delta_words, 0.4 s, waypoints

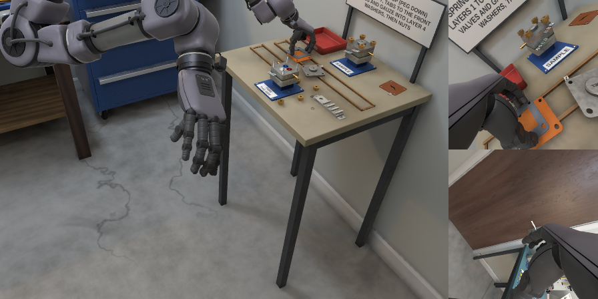R -44 506 565, -36 87 -34, 56 -10 -82, 96, tips 15 -12 123, 26 105 124, 5 106 125, -16 106 122, -40 102 103. L 309 771 1441, 0 100 0, -91 0 -42, 54, tips 15 -11 125, 23 -80 126, 5 -80 126, -11 -40 66, -27 -37 60. Base. Camera 797, 2 66 75, 100 -3 0

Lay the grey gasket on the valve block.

R right 0 L up 4 tipaway 0 close 15t501479497i499510498m500510497r500500496l500500496 B500500500
